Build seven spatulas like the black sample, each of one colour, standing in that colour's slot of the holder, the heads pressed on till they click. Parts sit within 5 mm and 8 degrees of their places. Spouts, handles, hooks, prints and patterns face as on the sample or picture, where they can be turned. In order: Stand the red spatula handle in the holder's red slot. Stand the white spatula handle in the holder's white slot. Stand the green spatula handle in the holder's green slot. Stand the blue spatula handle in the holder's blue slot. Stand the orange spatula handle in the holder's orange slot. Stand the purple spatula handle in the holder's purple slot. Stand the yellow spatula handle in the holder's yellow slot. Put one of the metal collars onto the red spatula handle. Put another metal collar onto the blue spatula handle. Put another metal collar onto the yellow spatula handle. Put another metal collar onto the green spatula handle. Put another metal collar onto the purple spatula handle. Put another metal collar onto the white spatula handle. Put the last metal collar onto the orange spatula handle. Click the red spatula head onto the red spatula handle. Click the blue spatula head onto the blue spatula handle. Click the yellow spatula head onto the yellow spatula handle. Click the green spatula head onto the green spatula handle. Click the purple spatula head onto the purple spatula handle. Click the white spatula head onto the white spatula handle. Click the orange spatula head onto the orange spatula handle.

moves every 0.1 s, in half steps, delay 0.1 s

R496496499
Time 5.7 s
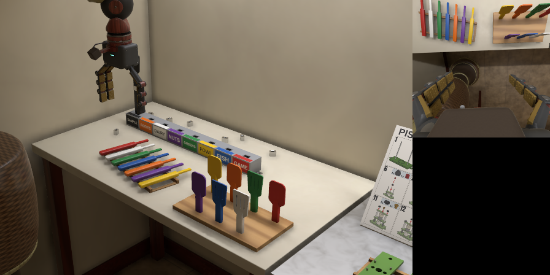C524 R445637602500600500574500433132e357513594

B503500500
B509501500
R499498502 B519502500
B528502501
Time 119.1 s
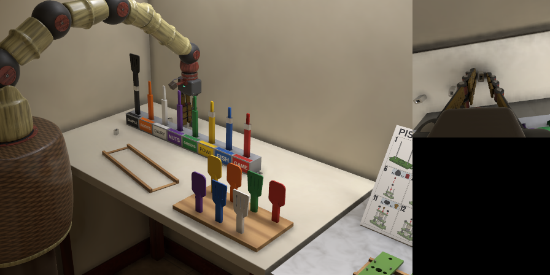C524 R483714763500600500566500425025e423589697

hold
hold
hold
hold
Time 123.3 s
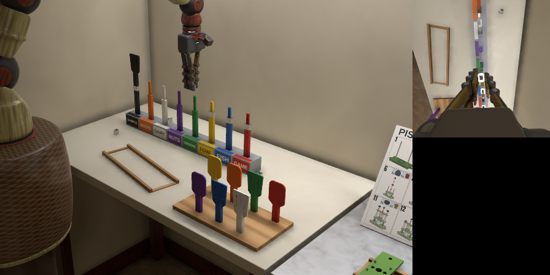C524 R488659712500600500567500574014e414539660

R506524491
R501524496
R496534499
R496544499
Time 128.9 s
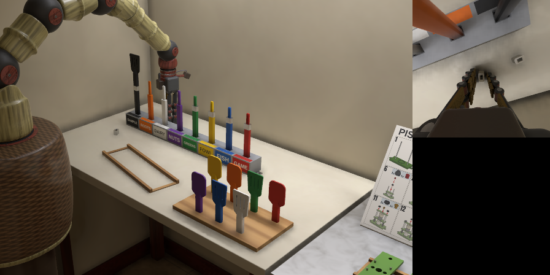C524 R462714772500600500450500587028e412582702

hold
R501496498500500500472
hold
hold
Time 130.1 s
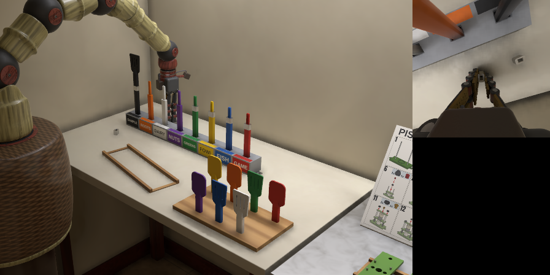C524 R462714772500600500450500587014e412582703

hold
R501496496
R502494494
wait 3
R499480498
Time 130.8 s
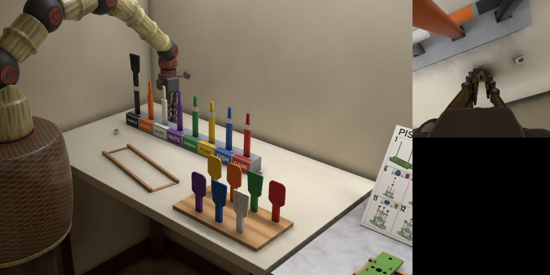C524 R462714771500600500450500587014e412582702

R499460498
R501422498
R503392497
R508370494500508500500
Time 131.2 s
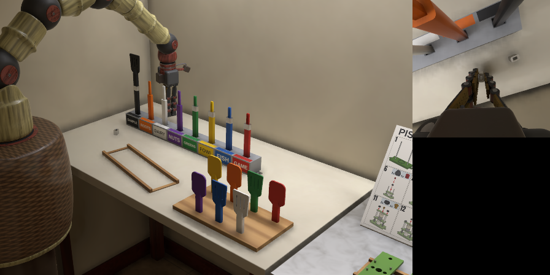C524 R462704771501600500450500587014e411577701

R518368488499520502500
R540382476499542502500
R560398462499564502500
R565416437499584502500
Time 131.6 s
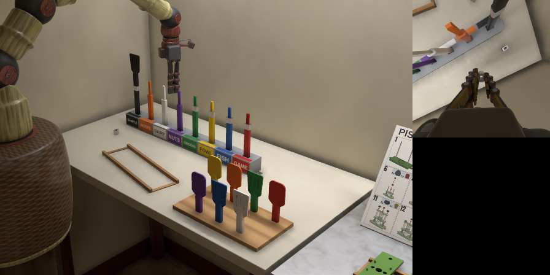C524 R469677767500600501476499597014e411561692

R556422416499592502500
R527432391498588499500
R501440376498578499500
R482448377498568499500
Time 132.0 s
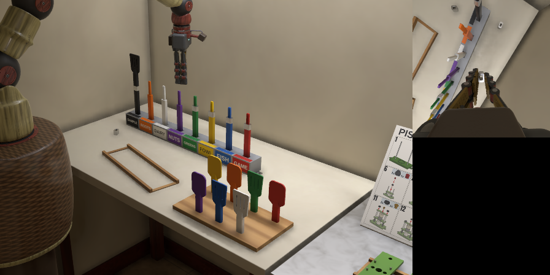C524 R476664747500600501536499593014e410547678

R478456388498558501500
R484468415498542501500
R491480442498528501500
R494490467498516501500
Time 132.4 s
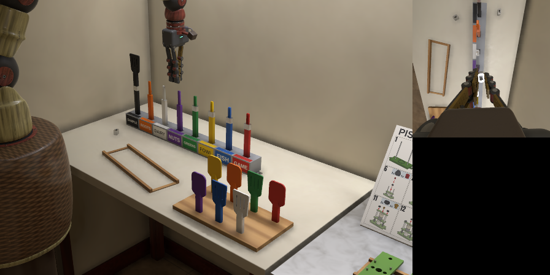C524 R473657730500600502563499578014e406537668

R496494482498510501500
R496494491
hold
hold
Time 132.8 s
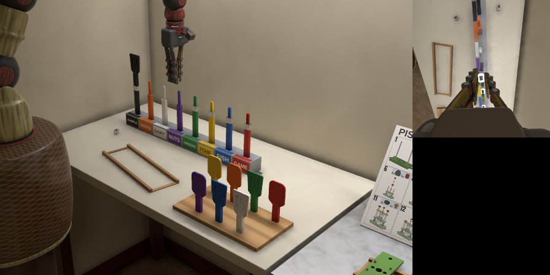C524 R472656726499600500568500574014e405535665

hold
R505506495
R511516491
R514526485
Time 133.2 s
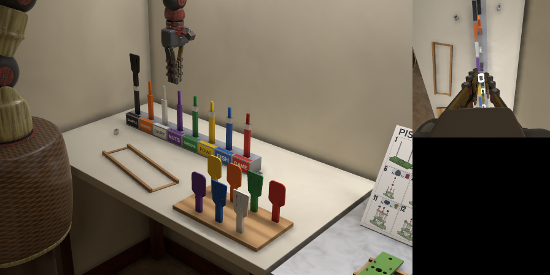C524 R473657726499600500568500574014e405535665

R514528485
R507528489501498498500
R501526496
R497532497
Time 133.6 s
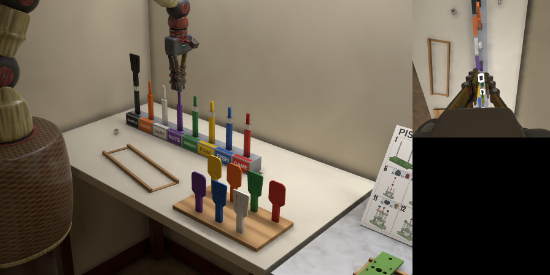C524 R475664724500600500567500574014e408539666

R497544497
R499552498
R501548498
R499532498
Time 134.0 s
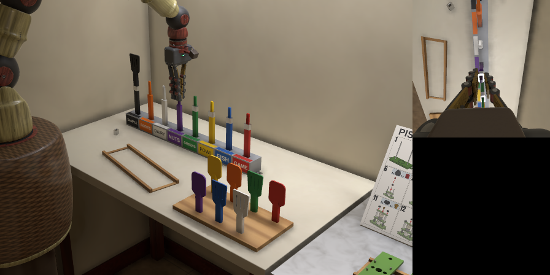C524 R475675724500600500567500574014e411543669

R499516498502500501514
R497504497
hold
hold
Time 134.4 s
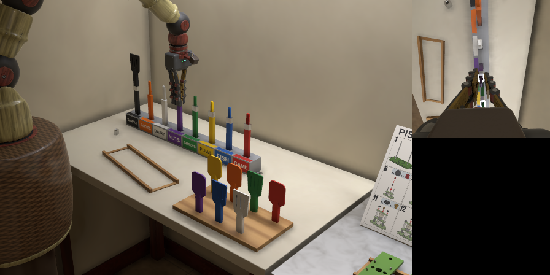C524 R475677724500600501567500574014e412544669

hold
hold
hold
hold
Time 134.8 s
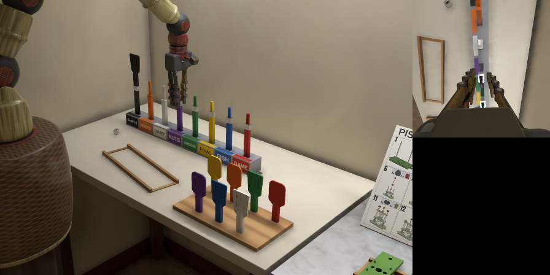C524 R475677724500600501567500574028e412544669

hold
hold
hold
hold
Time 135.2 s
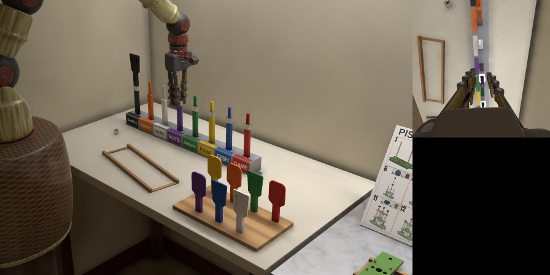C524 R475677724500600501567500574028e412544669

hold
hold
hold
hold
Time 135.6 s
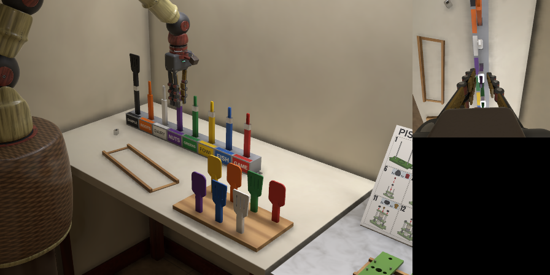C524 R475677724500600501567500574028e412544669

R498482499
R498464499
R500432500
R497412497500502500500
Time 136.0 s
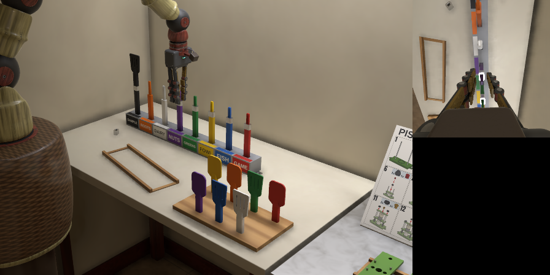C524 R475673724500600501567500574028e411543668

R485412496500506500500
R466438495500512500500
R439482494500520500500
R417520492498528499500
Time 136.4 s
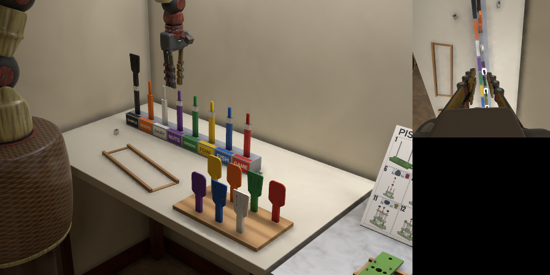C524 R469658723500600501573499568028e402533663

R399548489498536501500
R390558493499540502500
R387566496500544500500
R387570503500546500500
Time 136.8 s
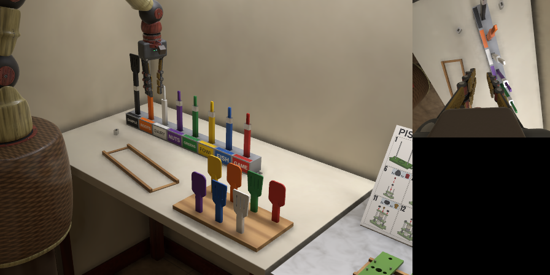C524 R450669722500600500587500549028e396532664

R394574517500548500500
R400578531501550502500
R409580544501552502500
R417582552501552502500
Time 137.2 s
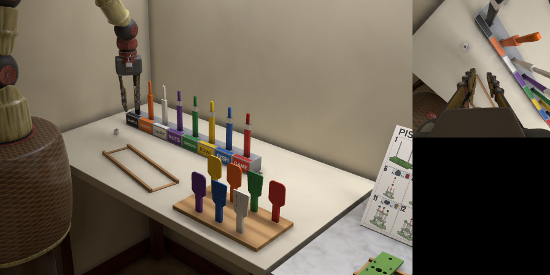C524 R428685727501600500599499517028e390535670

R430574558502548501500
R444566555502544501500
R459546543502534501500
R474532528502522501500
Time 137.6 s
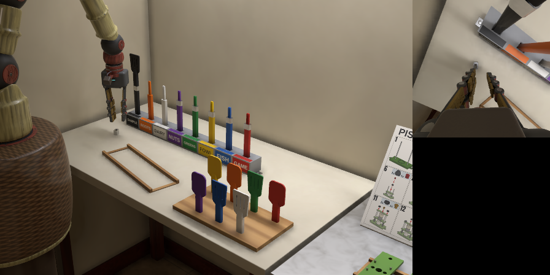C524 R414701740501600499598499481028e386547686

R488516515502512501500
R494506507502506501500
R498500501
hold
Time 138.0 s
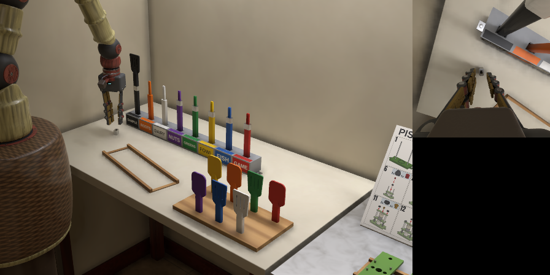C524 R412704742501600500597499475028e386549688

hold
hold
R501506496
R501516496
R501528496499498502500
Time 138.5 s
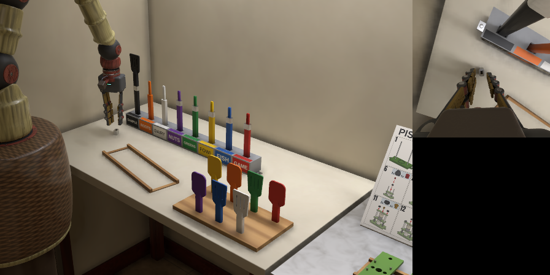C524 R412705742500600500597500475028e386549689

R502534499
R503534497
R501526496
R499514496
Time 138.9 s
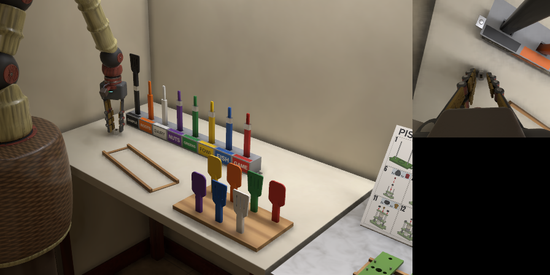C524 R412713742500600500597500476028e388555692

R499506498
hold
R501498498
R501496498500500500472
hold
R501496498
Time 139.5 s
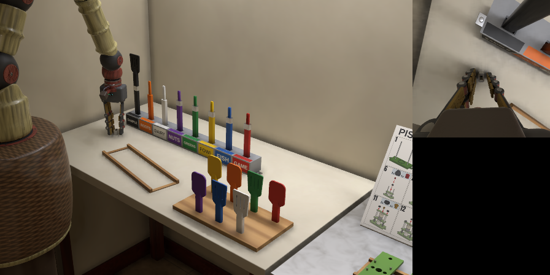C524 R412714742500600500597500476028e389556693

hold
hold
hold
hold
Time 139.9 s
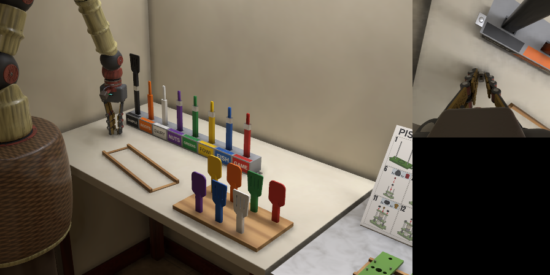C524 R412714742500600500597500476014e389556693

hold
hold
hold
hold
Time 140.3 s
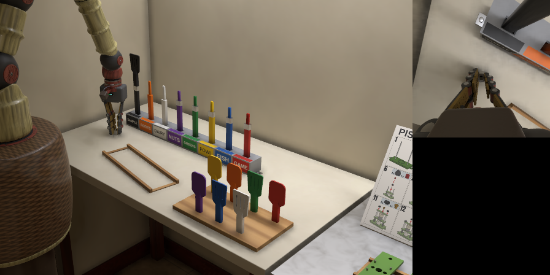C524 R412714742500600500597500476014e389556693

hold
R501484498
R501466498
R502434499502498501500
R507410496500494500500
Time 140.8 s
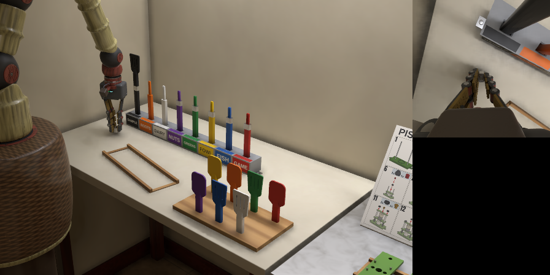C524 R412708742500600500597500477014e387552690

R519388497500488500500
R530380496498480499500
R551380497500468500500
R566390495499456502500
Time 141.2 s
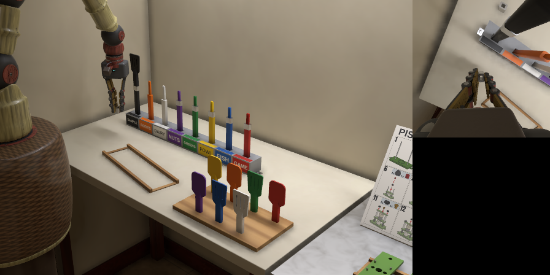C524 R418685742500600501600500491014e385539679

R585404494499444502500
R599416494498434499500
R608426492499428498500
R606434491499428498500
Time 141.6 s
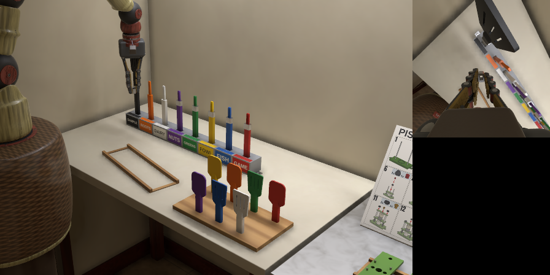C524 R434670741499600500596501528014e389535674

R596444491501434498500
R579452492501444498500
R558464493501460498500
R539476494501474498500
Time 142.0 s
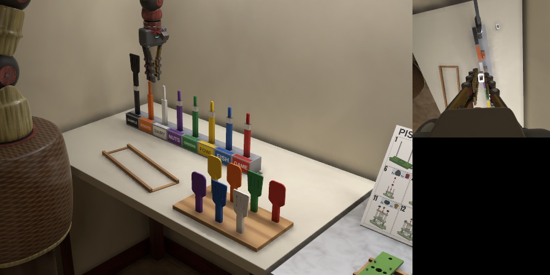C524 R453659740500600500575500567014e396534671

R522484496500484500500
R511490497500492500500
hold
hold
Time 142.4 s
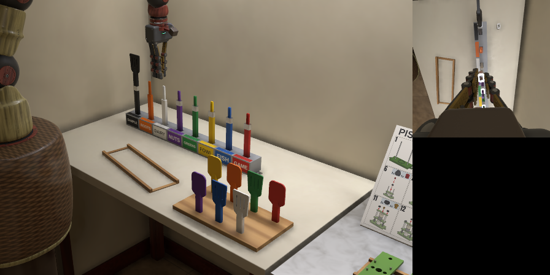C524 R457657740500600500568500574014e398535671

hold
R504506493
R511516489
R514524485498500499500
R516526486
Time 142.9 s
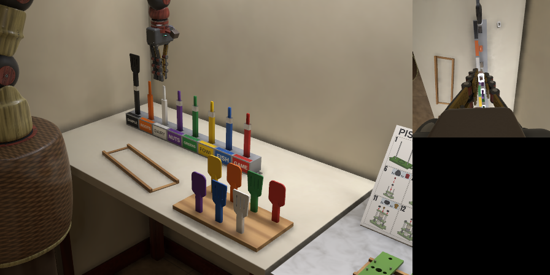C524 R459659739500600500568500574014e399536671

R509526490501500498500
R502526494
R497534495
R499544498
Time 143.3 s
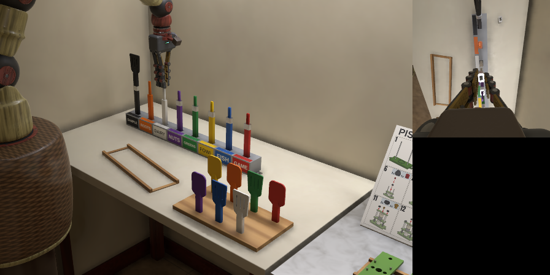C524 R460665737501600500568500574014e401538672

R501550498
R501546498
R499532496
R499518496500500500514
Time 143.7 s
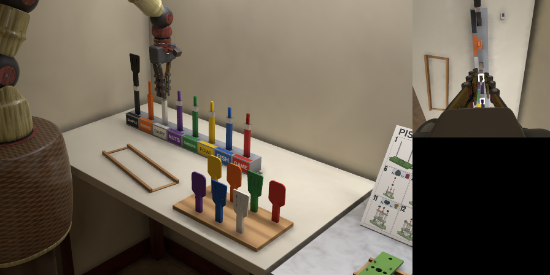C524 R460676737501600499568500574014e404543675

hold
hold
hold
hold
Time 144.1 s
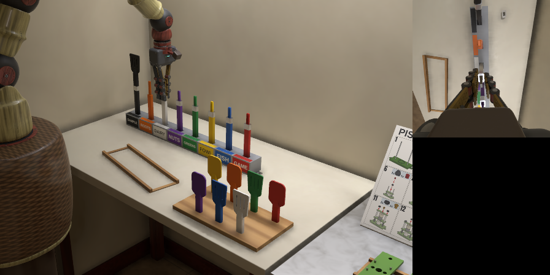C524 R460677737501600499568500574015e404544676

hold
hold
hold
hold
hold
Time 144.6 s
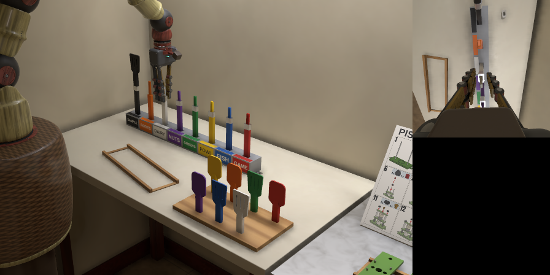C524 R460677737501600499568500574028e404544676

R501482498
R501460498
R500424500
R497404503
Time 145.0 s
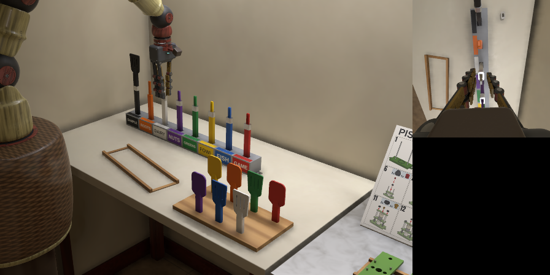C524 R460672737501600499568500574028e404542675

R490408522
R481436549500498500500
R469478585500496500500
R459512611499494502500
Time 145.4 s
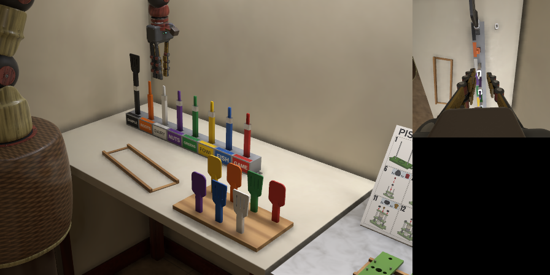C524 R457656747501600500567499575028e398538676

R452532622499494502500
R451538621502494501500
R453552614504494501500
R458572603504494501500
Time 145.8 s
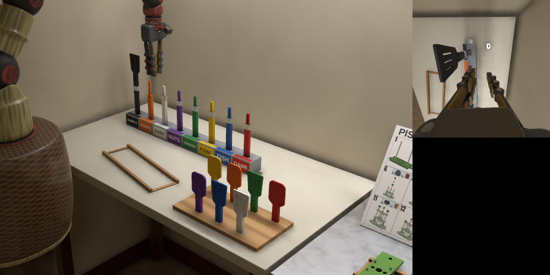C524 R447665773500600499563501577028e398551692

R468598580
R476616560
R485624533502498501500
R492618514
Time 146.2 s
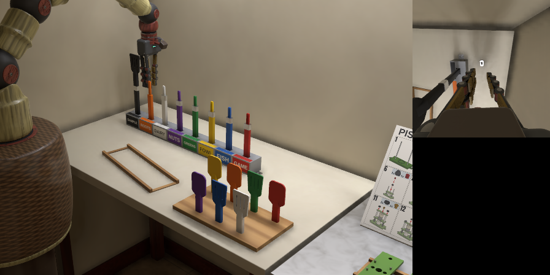C524 R442687787500600499562501579028e398569705

R498596499
R499568496
R501536496
R499516496
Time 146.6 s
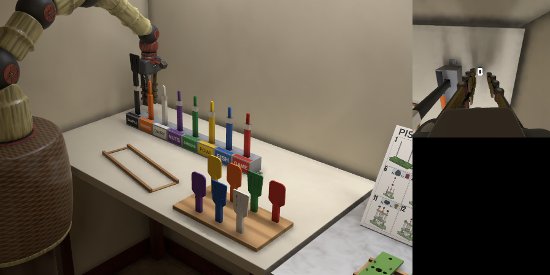C524 R442703787499600499561501579028e400578708

R499504496
R499500496
hold
hold
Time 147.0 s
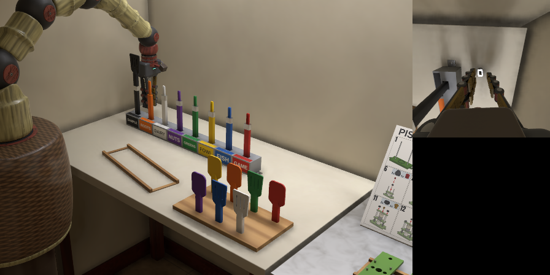C524 R441704787500600500561500579028e400579709

R500512494502498499500
R500528492502496499500
R499540489
R500538494500498500500
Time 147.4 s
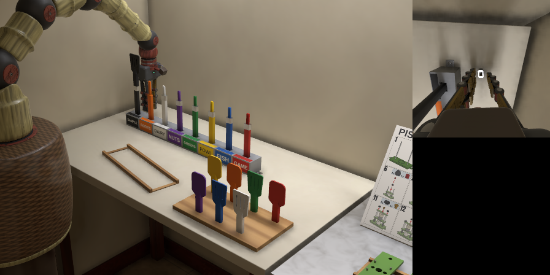C524 R441708787500600501560499580028e400580709

R499528496
R501516498
hold
hold
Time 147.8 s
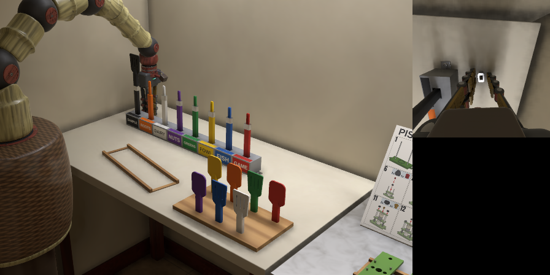C524 R442714787500600500560500580028e401584710

R499496496502500501472
hold
R499496498500500500500
hold
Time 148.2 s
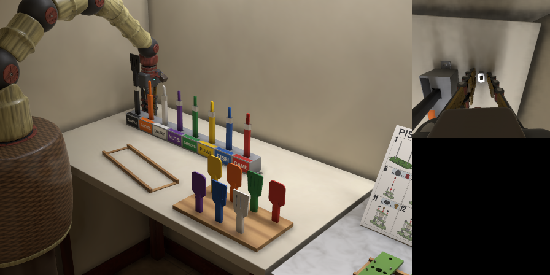C524 R441714786500600501560499580028e401584710

R501496498
Re504508509
hold
hold
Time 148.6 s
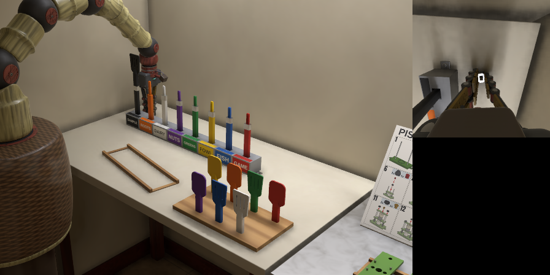C524 R442714787500600501560499580014e401584710

hold
hold
hold
hold
R499480496
